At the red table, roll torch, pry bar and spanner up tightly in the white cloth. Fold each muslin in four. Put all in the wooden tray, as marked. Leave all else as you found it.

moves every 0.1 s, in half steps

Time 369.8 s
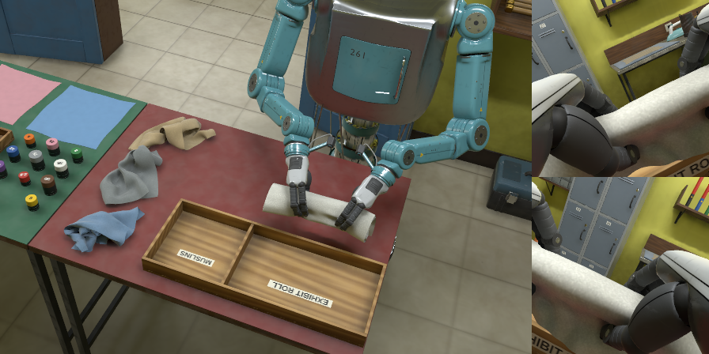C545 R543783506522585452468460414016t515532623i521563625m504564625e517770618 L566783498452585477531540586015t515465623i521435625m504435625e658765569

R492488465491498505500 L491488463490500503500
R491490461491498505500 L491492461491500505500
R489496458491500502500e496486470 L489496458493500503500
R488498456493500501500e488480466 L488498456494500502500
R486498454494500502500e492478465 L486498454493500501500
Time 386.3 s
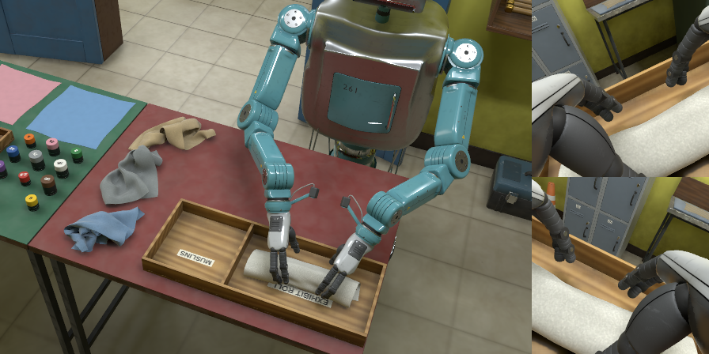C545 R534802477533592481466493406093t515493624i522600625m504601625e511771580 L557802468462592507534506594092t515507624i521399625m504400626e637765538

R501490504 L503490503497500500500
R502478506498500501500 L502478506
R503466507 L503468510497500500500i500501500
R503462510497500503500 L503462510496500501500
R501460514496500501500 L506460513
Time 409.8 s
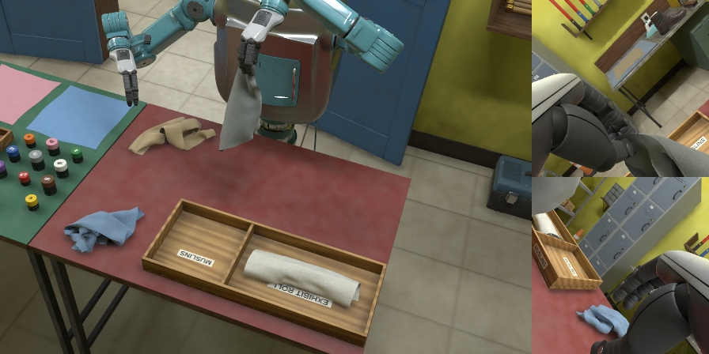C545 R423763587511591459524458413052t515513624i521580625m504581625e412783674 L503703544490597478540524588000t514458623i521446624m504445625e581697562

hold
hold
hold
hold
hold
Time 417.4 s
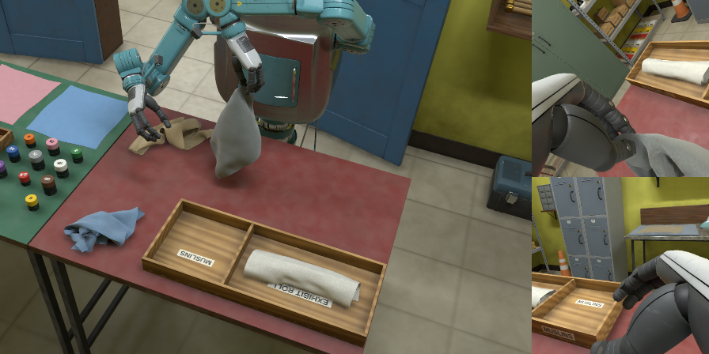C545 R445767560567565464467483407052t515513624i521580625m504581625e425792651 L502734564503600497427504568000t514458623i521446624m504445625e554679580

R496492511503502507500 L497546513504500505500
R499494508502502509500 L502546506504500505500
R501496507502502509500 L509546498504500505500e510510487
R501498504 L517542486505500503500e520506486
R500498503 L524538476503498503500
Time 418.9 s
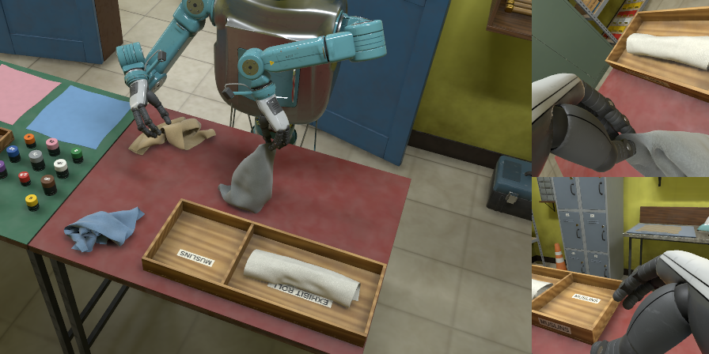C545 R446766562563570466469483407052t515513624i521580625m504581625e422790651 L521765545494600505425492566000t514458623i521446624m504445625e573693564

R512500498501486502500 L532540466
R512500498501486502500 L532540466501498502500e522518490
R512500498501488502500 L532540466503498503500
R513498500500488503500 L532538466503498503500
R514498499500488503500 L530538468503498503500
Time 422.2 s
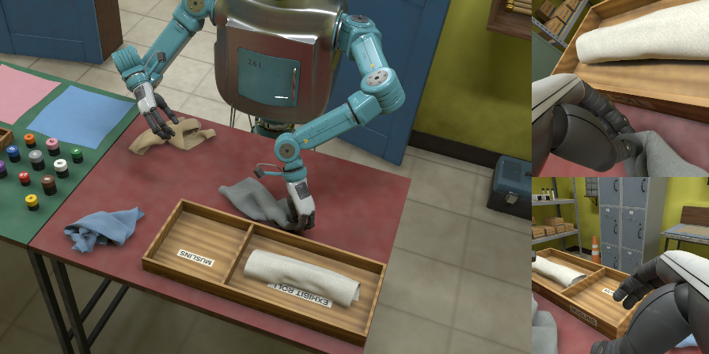C545 R453766561567572482492483402052t515513624i521580625m504581625e420787645 L541808515497600504442495582000t514458623i521446624m504445625e588723556

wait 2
Lt502494498i499505498m501502499
Lt501502500i499499500m500498500
L502498499t501509502i500494501m500494501
Lt501510502i500493501m500494501
hold
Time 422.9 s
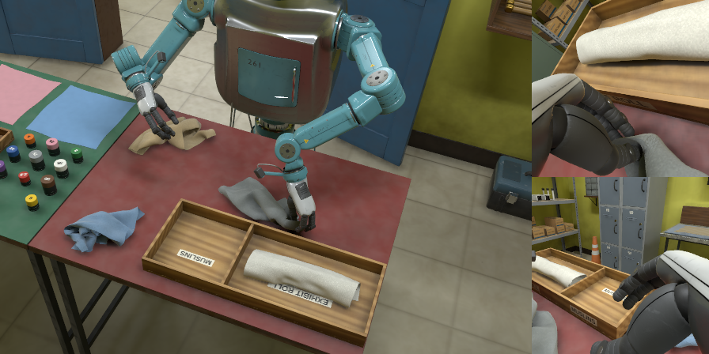C545 R453766561567572482492483402052t515513624i521580625m504581625e420787645 L541807515496600504442495581011t515466624i521440625m504440625e588723556

Lt500503500i500498500
hold
Lt500501500i500499500m500498500
Lt500505500i500495500m500495500
hold
Li500497500
Lt500501500
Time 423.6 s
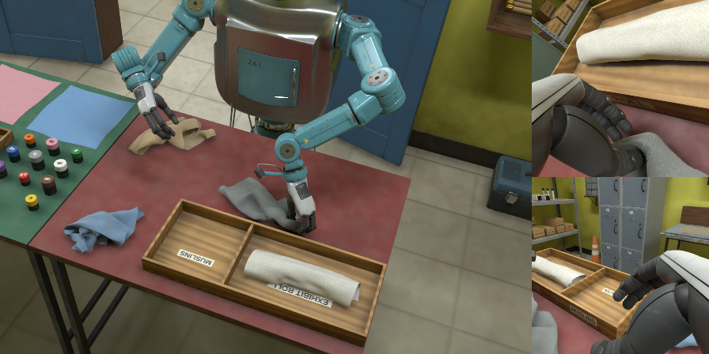C545 R453766561567572482492483402052t515513624i521580625m504581625e420787645 L541807515496600504442495581023t515472624i521434625m504434626e588723556

hold
Lt500502500i500498500m500498500
Lt500505500i500495500m500496500
L500498500i500496500
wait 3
Lt500502500i500498500m500498500
Li500497500m500497500
hold
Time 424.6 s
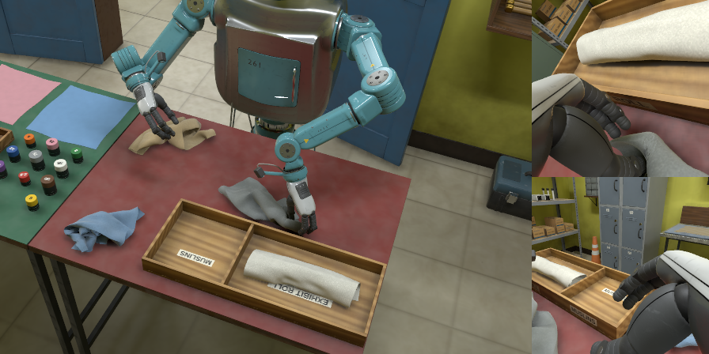C545 R453766561567572482492483402052t515513624i521580625m504581625e420787645 L541807515496600504442495581034t515478624i521429625m504429626e588723556

Li500499500
hold
hold
R500502500498494504500 L501494502t501501500
R502504499498488510500t500501500 L503490503499502498500t501502500i500499500m500499500
R504508499496482514500m500499500 L504484502499504498500
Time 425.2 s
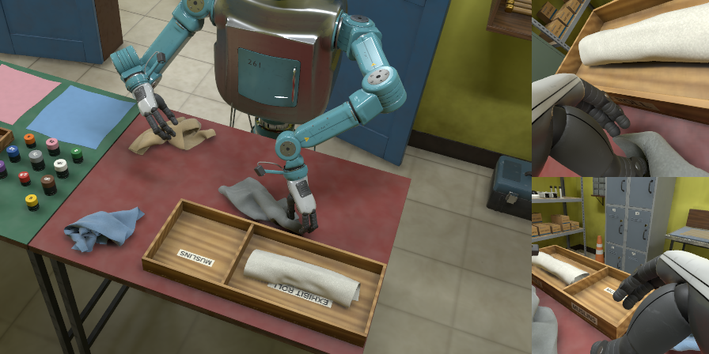C545 R453767561564575485498481402052t515514624i521580625m504581625e419786644 L541806515497600504443495582037t515479624i521427625m504427626e589722556

R507510499495476517500 L504482502499506498500t500502500i500498500m500498500
R507510499494474518500i500499500 L504480502499506498500
R506510498494474518500 L503480503499506498500t500502500i500498500m500498499
R506510498494474518500t500504500i500497500m500498500 L503480503499506498500
R506510501494474518500t500501500i500499500m500499500 L504480502497506497500t500502500i500498500m500498500
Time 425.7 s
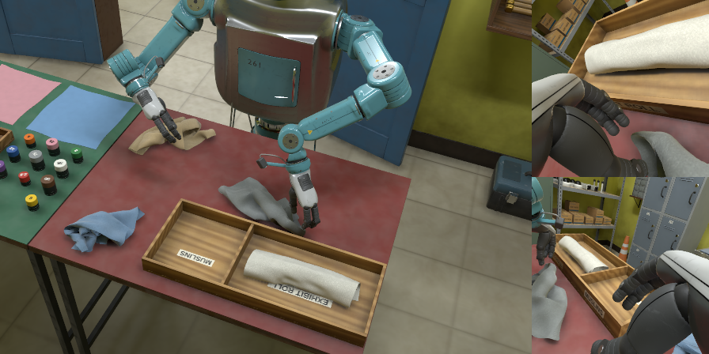C545 R454770561554584494525478406048t515516624i521578625m504579625e417783641 L542800515499600502447497585042t515482624i521425625m504424625e591719556

R506510501494474518500t500504500i500497500m500498500 L504480502497506497500
R507512499495474519500t500501500i500499500m500499500 L504478502497506500500t500502500i500498500m500498500
R509510498495474519500t500499500i501500500 L505478503497506500500m500499500
R509510498494474518500i500501500 L505480506499508498500
R509512498495476517500t500499500 L507480512499514498500
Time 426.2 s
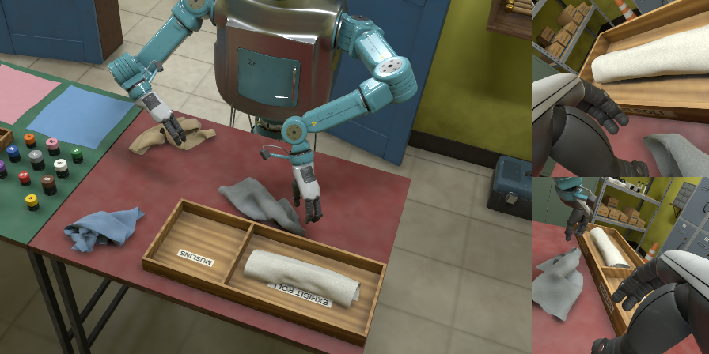C545 R456773561539592501550480416047t515516624i521577625m504578625e416779636 L543795517500600500453500588046t515483624i521423625m504422625e595716558

R513514497495476517500 L511480517500522500500e533478512
R516512497495476517500 L514480524500528500500
R516512497495476517500 L515480529502532499500
R517514496494476515500 L515480529500532500500e558496520
R517516496494476515500 L518480529500532500500e562508522
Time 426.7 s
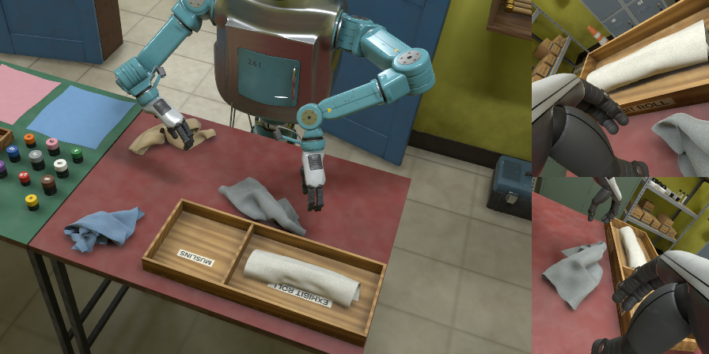C545 R459777561525597504570485430047t515516624i521578625m504578625e416776631 L547789523500600499478501598046t515484624i521423625m504422625e606712562

R517514496495476517500 L517480530500532500500e564508525
R517514496495478517500 L517480530502532499500e558500528
R517512496494478518500 L515478529501532502500e552494530
R517514499494476518500 L517480530501532502500e552498533
R516514497495476517500 L517482527502532499500e555508533
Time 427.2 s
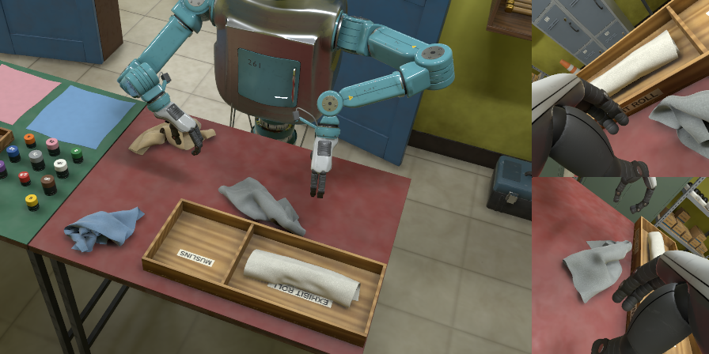C545 R463781560508600502585494447047t515516624i521578625m504578625e418774625 L552784531500600500508500600046t515484624i521423625m504422625e621713569

R516512497494478515500 L516480526500530500500e549518532
R514512499494482512500 L513484523500526500500e544516529
R512510498498486510500 L509488518500518500500e530510522
L506494511500510500500
hold
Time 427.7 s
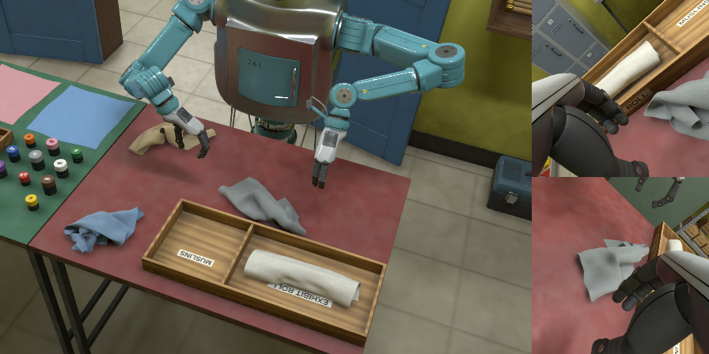C545 R466783559499600500591501458047t515516624i521578625m504578625e420773622 L554781536500600499526501597046t515484624i521423625m504422625e631716576

L500500500
R500500500
hold
R507504497500498500500 L493504501i500501500m500501500
R522512492500496500500 L483514504503500500500
R536520487500494500500t500503500i500498500m500499500 L471524505t500498500
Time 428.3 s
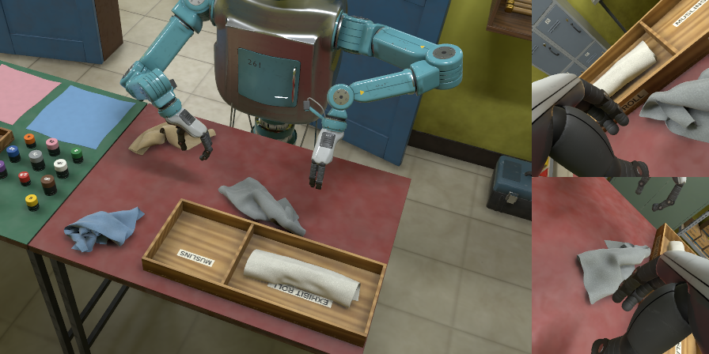C545 R469785558499600500592501460047t515516624i521577625m504578625e421773621 L552783536500600500525500597045t515484624i521423625m504423625e629716575

R546526484500492500500t500507499i500495499m500498499 L462530507t501493499i500504499m500502499
R552530481499490498500t500502500i500499500m500499500 L456534510500498500500t500495500i500504500m500504500
R556532480499488498500m500499500 L453538512m500502500
R557534482500488500500i500501500m500499500 L452538511t500500501i500500501e445508464
R556532480500490500500 L453538509t500501500e444510468
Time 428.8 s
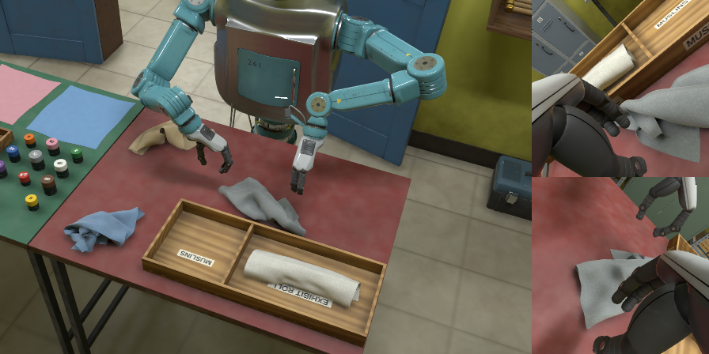C545 R483793553500600501595500469042t515519624i521575625m504576625e430775616 L540792539500600501525499597038t515479625i521426626m504426625e617718565

R553532480499490498500t500501500i500499500e542508482 L455538511t500496500i500503500m500502500e446516471
R549532484497490500500t500506499i500497500m500499500 L459536510t500498500e454520475
R540534489500492500500t500502500i500499500m500500501 L469536507t500496500i500505500m500505500e459522481
R524528491t500505500i500497500m500498500 L480532504t500499500i500502500m500501500
R510528497t500497500i500501500m500499500 L491530505t500493499i500505499m500502500
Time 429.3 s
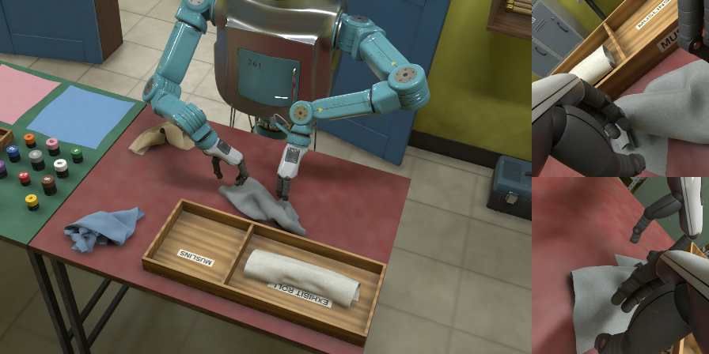C545 R493801550500600500597500475036t515523624i521573625m504575625e439777612 L532801541500600501525499597030t515476624i521431626m504429625e605722559

R504530499t500497500 L497530503t500499500i500502500
R502528499 L500528500t500495499i500504499m500502500
R500528500 L500528500t500502500i500498500
R498528501 L500528500i500498500
R498526501 L500526500
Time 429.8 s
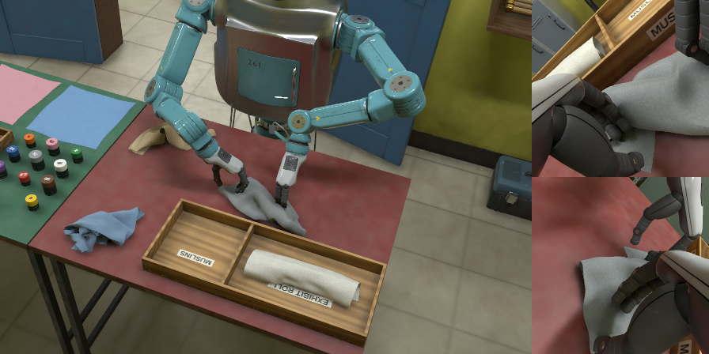C545 R493809550500600500597500475040t515519624i521574625m504574625e440779614 L532809541500600501525499597027t515474624i521432625m504431625e603728559

R500522500 L500522500
R502520499 L500520500e493506498
R500514500 L500514500
L502506499
R500502500
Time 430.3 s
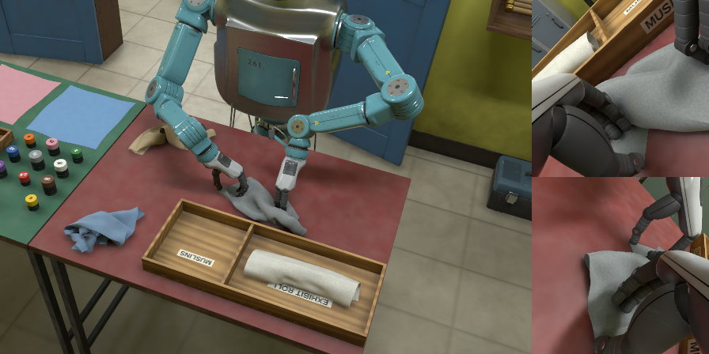C545 R493812550500600500597500475040t515519624i521574625m504574625e440781615 L532813541500600501525499597028t515474624i521432625m504431625e602730558

L500500500
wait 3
R500502500 L500502500
R500504500 L500504500
L500506500
R500504500 L500508500
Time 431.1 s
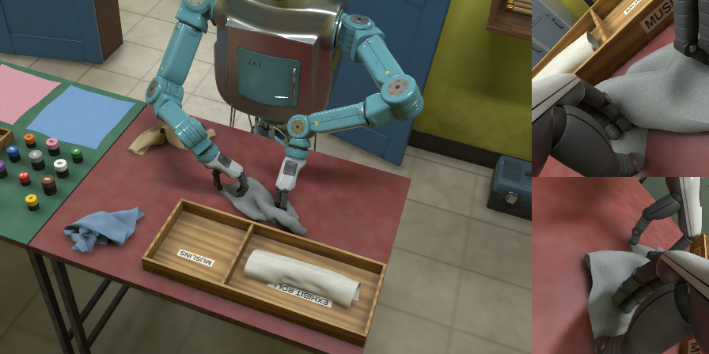C545 R493813550500600500597500475040t515519624i521574625m504574625e440781615 L532813541500600500525500597028t515474624i521432625m504431625e602730558

Rm500501501
R500506500t500502500i500498500m500499500 L501506502t500499500i500501500m500502500
Rt500505500 Lt500496500i500502500m500501500
Rt501510499i500494500m500497500 Lt501490498i500505499m500503499
Rt501514498i500492499m500496500 L501504502t501487497i500508498m500504499
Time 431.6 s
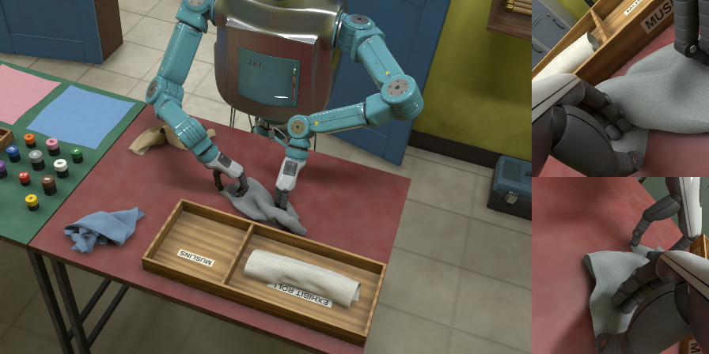C545 R493813550501600500597499475034t515524624i521572625m504573625e440781615 L531813541500600500525500597022t516471624i521434625m504433625e602730558

Ri500492498m500495499 Lt501489497i500507498m500504499
Rt500508498i500493498m500495499 L501504502i500505499m500503499
R497504500t500503500i500497500 L500504500t499501501i500500501m500501501
Rt500499501m500498501 L500504500t499510503i500494502m500497501
Rt500497501i500501501 Li500494502m500498501
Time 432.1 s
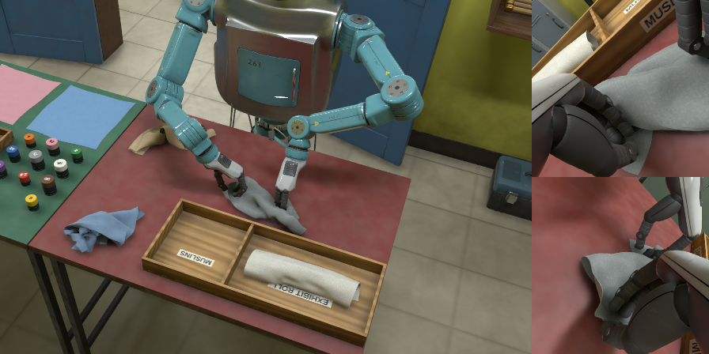C545 R493813550500600500597500475016t516535622i521564624m504567624e440781615 L532813541500600500525500597010t516464622i521440623m504437624e602730558

R500506500m500499501 L500506500i500494502m500498501
Rt499497501i500501501 Lt499505501i500494502m500499501
Rt499497501 Lm500499502
R497506500i500502501 L500506500t499503501i500496502m500500501
R497506500t500497501m500501501 Lt500498500i500499501
Rt500496501i500503501 L500506500t501491498i500503499m500502499
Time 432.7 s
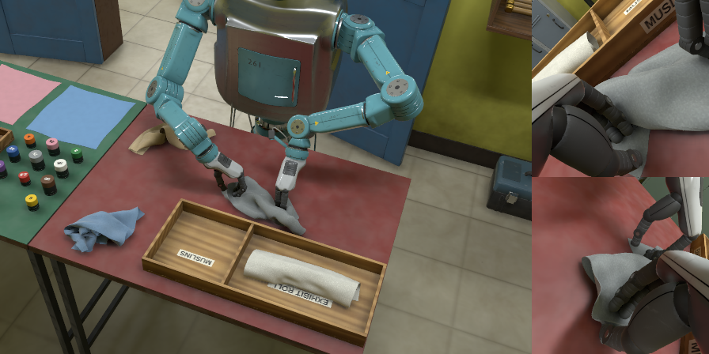C545 R493813550500600500597500475018t515532623i521564625m504566625e440781615 L531813541500600500525500597018t515470624i521438625m504436625e602730558

Rt500495501i500503501m500502501 Lt501489498i500504499m500503499
Rt500498501i500502501m500501501 L501504502t501491498i500504499
R500504500t500498501m500499501 L501504502t500494498i500504499m500502499
Rt500500501i500499500m500498500 Lt499507502i500496501m500498501
Rt500503500i500498500m500499500 Lt499504502i500498501m500499501
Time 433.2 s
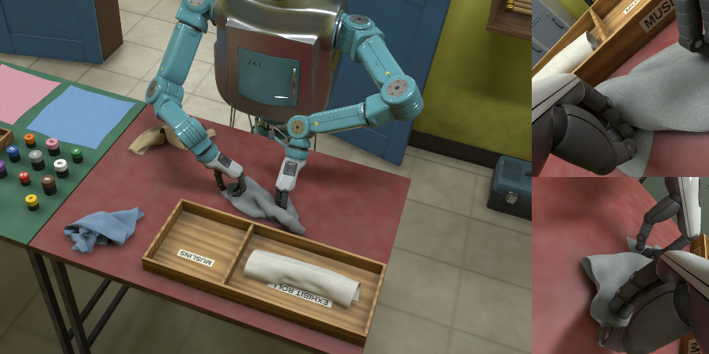C545 R493813550500600500597500475020t515530624i521564625m504565625e440781615 L531813541500600500525500597004t516460622i521442623m504439624e602730558

Rt500509498i500494499m500498499 L500506500t499508503i500497502
Rt501512497i500493498m500497499 Lt500501500i500498501
Ri500493498m500496499 L502506499t501495499i500501500m500502500
R499504498t501507498 Lt501491497i500502499m500503499
R499504498m500498500 Lt501491497i500503499
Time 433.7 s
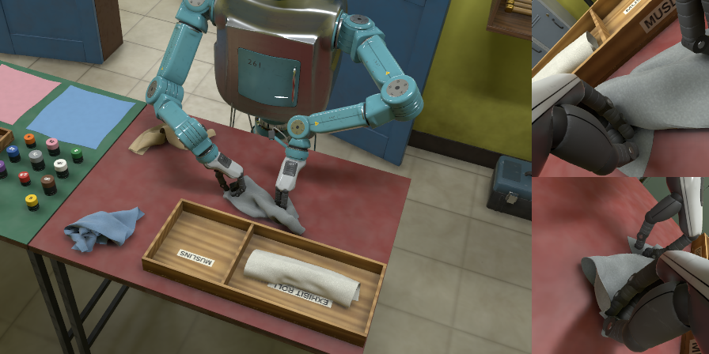C545 R493813550500600500597500475003t516541622i521556623m504561624e440781615 L531813541500600500525500597003t516460623i521443624m504441624e602730558

R500504500t500501499i500499500 L501504502
Rt500499500 Lt500498500i500501500
R500500500t499497501i500501501 L500500500t499509503i501496502m500499501
Lt499507502m500498501
Lt500501500i500499500m500500501
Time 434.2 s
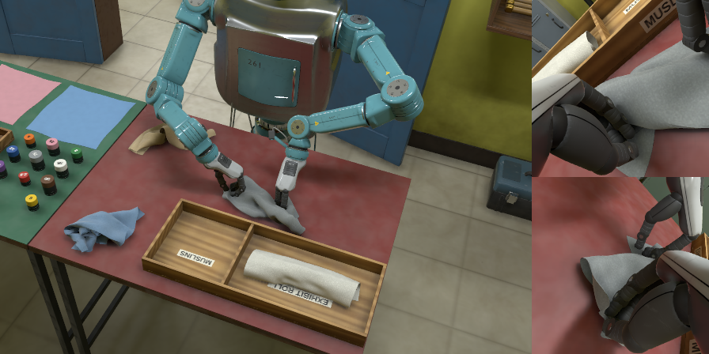C545 R493813550500600500597500475005t516539623i521557624m504560624e440781615 L532813541500600500525500597005t515462623i521443624m504441624e602730558

Rt500500501 Lt501493498i500502499m500502499
Rt500501500 Lm500503499
Rt500500501 Lt499506502i500497502m500499501
Rt500499501m500500501 Li500496502
Rt500498501 Lt499508502i500495502
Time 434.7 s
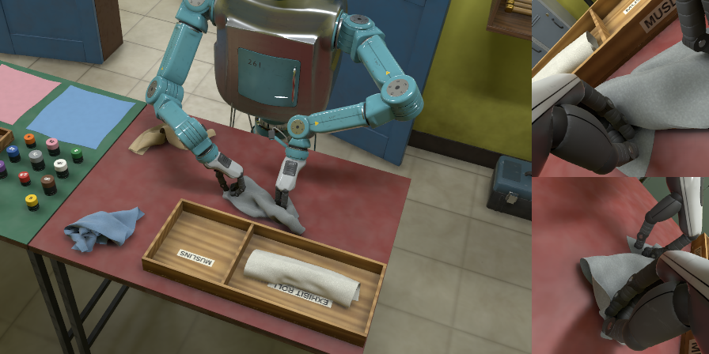C545 R493813550500600500597500475005t516539623i521557624m504560625e440781615 L532813541500600500525500597006t515464624i521443625m504441625e602730558

R500500500t500502499i500498500m500498500 L500500500t500497500i500501501m500504500
R499496498t501507497i500495498m500497499 L502496499t500495500i500502501
R499488498t501510496i500493498m500496499 L503490500i500503500m500505500
R500482500 L503482503t500496500i500505500m500505500
R498480501m500497499 L504478505t500496500i500505500m500505500
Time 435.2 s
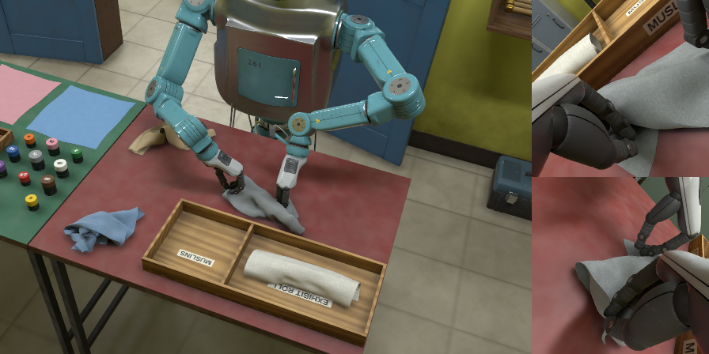C545 R493810550500600500597500475000t516541622i521555624m504558624e440780615 L532810541500600501525499597000t515459624i521446626m504447625e603729559

R497478503 L504478505t500496500i500505500m500505500
R498476501t501509497i499494498 L504478505498500501500t500495500i500506499m500505500
R498474501 L504476505i500506498
R497472503500504500500 L504472505500506500500t500498499i500502499m500500499
R495468504500510500500m500497499 L505466506500514500500m500499499e520472509
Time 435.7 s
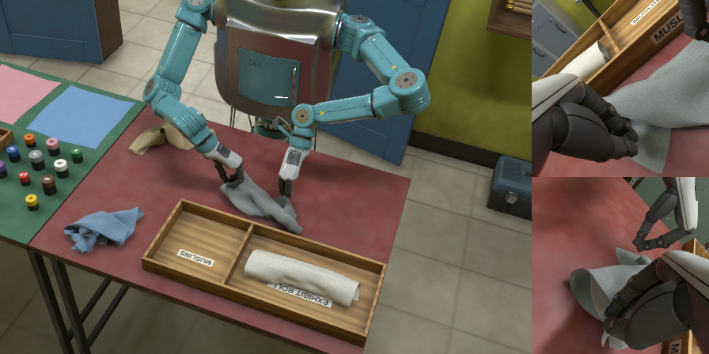C545 R492803550500600500596500473000t516541623i520555624m504557624e439778614 L533803543500600500528500596000t514459625i522449626m504451626e607726560

R495462507500516500500t501509497 L505460509500522500500
R493458508500520500500 L506458511500526500500t501495499i499503499
R493458508500522500500 L508458509500528500500t501495499i499504499
R495460507500522500500i500493497 L508460509500530500500
R496462508502518499500 L508462509500526500500t501497499i500503499
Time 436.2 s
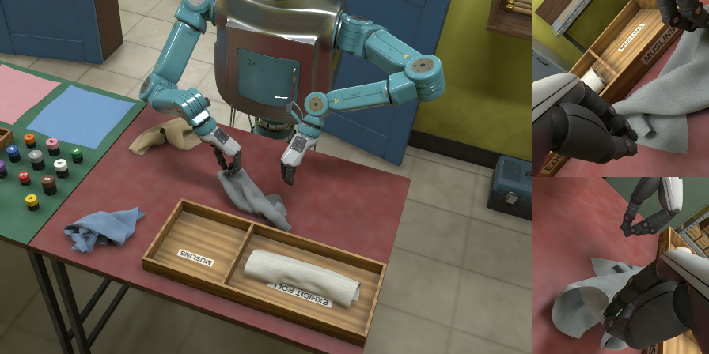C545 R491792552500600500590500456000t516541623i521555624m504557624e436778614 L535792545500600499550501587000t515458625i521448626m504449625e615718565

R495468507502514499500 L505468509500520500500
R497476505500510500500 L502476506500514500500e513480513
Lt501496499
hold
hold
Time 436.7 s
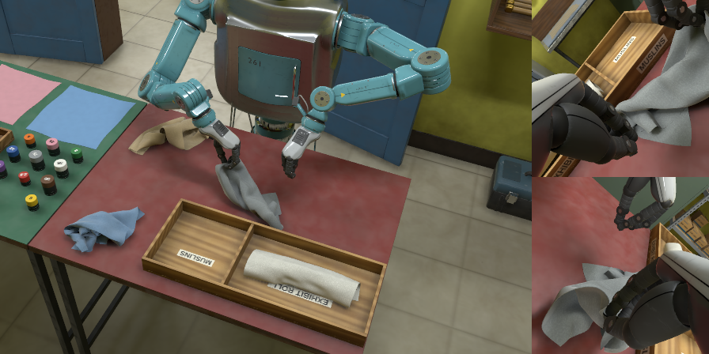C545 R490789553500600500587500451000t516542623i521556624m504557624e435776615 L535789546499600499557501582000t515458625i522448626m504449625e619715567

hold
hold
hold
hold
hold
hold
hold
hold
hold
hold
hold
Lt500497499
hold
hold
hold
hold
hold
hold
hold
hold
hold
hold
hold
hold
Lt501496499
hold
hold
Lt501497499
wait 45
Li500502499
hold
hold
Lt500497498i500503499m500501499
hold
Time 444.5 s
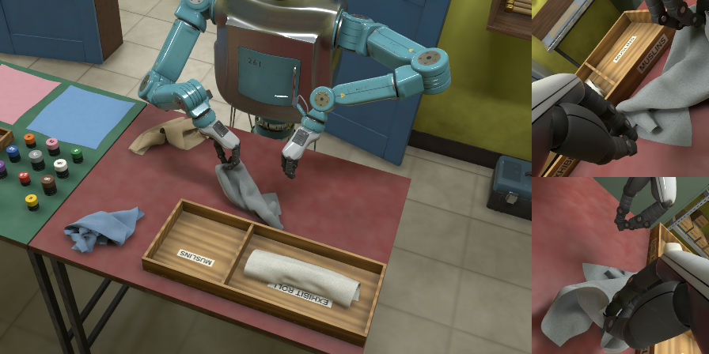C545 R490789553500600500587500451000t516542623i521556624m504557624e435776615 L535788546499600499557501582000t515458625i522448626m504450625e619715567

Lt500496498i499503499
Li499503499m500501500
R497500497 L503500500500502500500
R494500492 L504502499497506503500t501499500i500500499m500499500
R487498484 L507504499492512509500t501504500i500496500m500495500
